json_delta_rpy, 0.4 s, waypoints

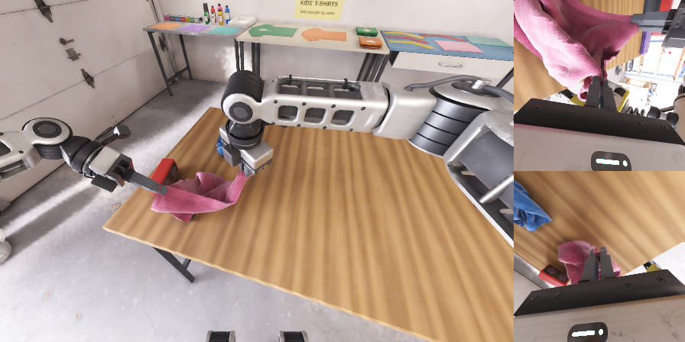R 430 26 169, 16 3 -99, -74 -66 -14, 6. L 372 215 171, -13 -80 -59, -42 -50 76, 4. Base. Head 0 48. Camera 119 0 518, 67 0 -74, 0 -100 0

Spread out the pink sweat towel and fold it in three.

{"right": {"position": {"x": -13.7, "y": -19.4, "z": 34.2}, "rotation": {"roll": 2.5, "pitch": -2.4, "yaw": -11.5}, "grip": 0.07}, "left": {"position": {"x": 2.3, "y": -7.9, "z": 30.9}, "rotation": {"roll": 0.7, "pitch": -5.9, "yaw": -2.1}, "grip": 0.01}}
